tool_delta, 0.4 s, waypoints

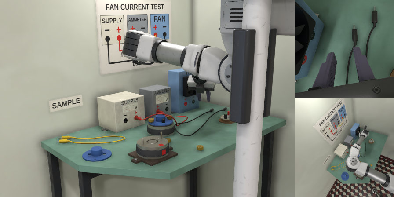R 240 358 1422, 20 83 52, 93 0 -36, 30. Base. Camera 435, -1 24 97, 100 3 0

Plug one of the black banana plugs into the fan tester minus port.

R509520533491502514500 B500500500
